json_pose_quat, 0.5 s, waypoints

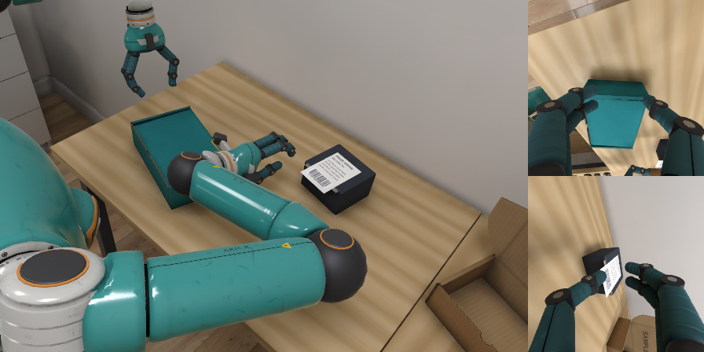R 559 -53 135, 94 2 -35, 35 -10 93, 26, tips 0 -22 145, 12 21 146, -12 21 147. L 468 309 132, -2 -18 -98, 99 -13 1, 64, tips 0 47 146, 12 -33 147, -12 -33 147. Base. Camera 68 -528 768, 48 51 -71, 78 -62 8
{"right": {"position": [0.559, -0.053, 0.135], "rotation": [0.375, 0.607, 0.554, 0.428], "gripper": 0.026, "thumb": [0.000, -0.022, 0.145], "index": [0.012, 0.021, 0.146], "middle": [-0.012, 0.021, 0.147]}, "left": {"position": [0.468, 0.309, 0.132], "rotation": [0.061, 0.750, 0.655, -0.065], "gripper": 0.064, "thumb": [0.000, 0.047, 0.146], "index": [0.012, -0.033, 0.147], "middle": [-0.012, -0.033, 0.147]}, "base": [0.000, 0.000, 0.000]}

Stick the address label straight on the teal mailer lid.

{"right": {"position": [0.568, -0.104, 0.084], "rotation": [0.443, 0.570, 0.542, 0.430], "thumb": [0.000, -0.023, 0.145], "index": [0.012, 0.021, 0.147]}, "left": {"position": [0.468, 0.310, 0.130], "rotation": [0.064, 0.750, 0.654, -0.069], "gripper": 0.033, "thumb": [0.000, 0.026, 0.146], "index": [0.012, -0.023, 0.147], "middle": [-0.012, -0.023, 0.147]}}
